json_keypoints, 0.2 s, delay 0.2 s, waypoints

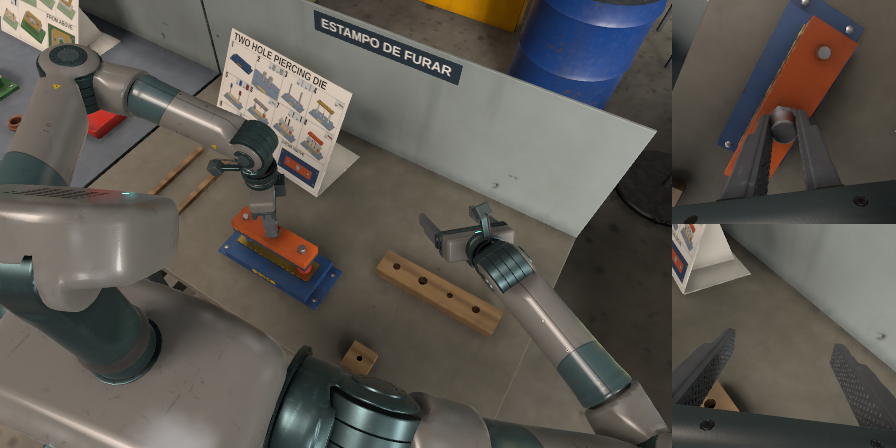R 606 -268 208, 71 42 -57, 51 -86 0, 100. L 481 96 165, 0 0 -100, 91 42 0, 24. Base. Camera -22 -252 1051, 52 20 -83, 34 -94 -1
{"right": {"points": [521.1, -318.9, 276.3, 575.2, -216.8, 208.0, 636.4, -319.9, 207.7]}, "left": {"points": [480.9, 95.5, 284.8, 500.9, 104.9, 164.8, 461.0, 86.3, 164.8]}, "base": [0.0, 0.0, 0.000]}

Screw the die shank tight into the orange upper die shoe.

{"right": {"points": [520.8, -318.3, 276.8, 574.9, -216.3, 208.4, 636.1, -319.3, 208.2]}, "left": {"points": [481.1, 95.1, 284.6, 507.3, 106.6, 164.6, 455.1, 83.7, 164.5]}, "base": [-0.2, 0.2, 0.001]}
